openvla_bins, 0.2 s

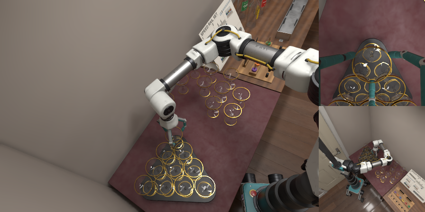R 73 145 998, 20 52 83, 81 39 -44, 81, tips 0 -47 199, 41 23 199, -41 24 199. Base. Camera 1069, -20 -51 -83

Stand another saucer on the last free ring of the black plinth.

130 131 133 128 128 127 98 128 128 128 128 128 128 128 128 128 128 128 128
